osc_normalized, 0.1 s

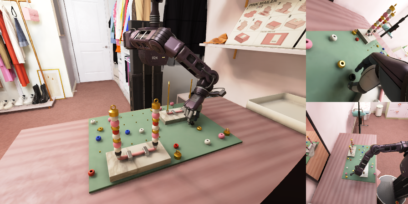R 552 -38 28, -1 0 -100, 26 -97 0, 18, tips 13 18 104, 13 61 106, 6 36 62, -8 34 55, -17 33 50. Base. Camera 992 -435 370, -83 38 -41, 41 91 1

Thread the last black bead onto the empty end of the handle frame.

[0.005, 0.001, -0.004, 0.000, 0.000, 0.000, 0.56, 0.000, 0.000, 0.000, 0.000, 0.000, 0.000, 0.000, 0.000, 0.000, 0.000, 0.000, 0.000, 0.000, 0.000, 0.000, 0.000, 0.000, 0.000]
